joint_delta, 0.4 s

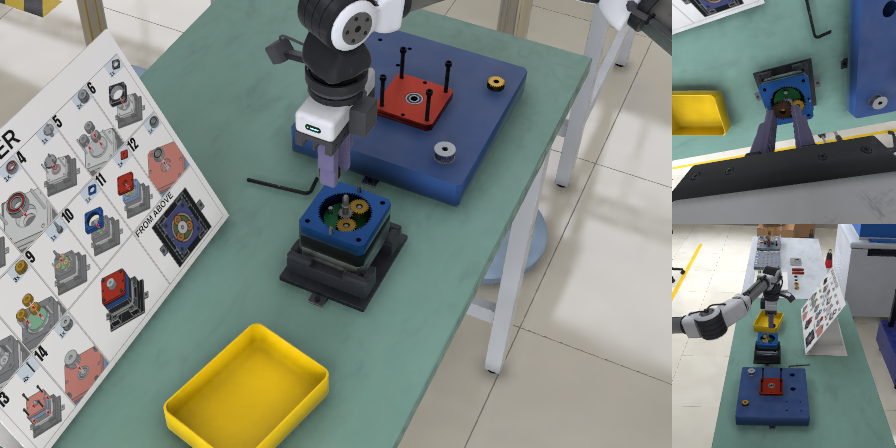R joints 18 105 -84 89 105 -96 -117, 721 255 164, 0 1 -100, 16 -99 -1, 22. Torso joints 614. Camera 203 979 1024, 39 -55 -73, -81 -59 1

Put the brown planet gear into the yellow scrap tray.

R393509487444504498550478 T498
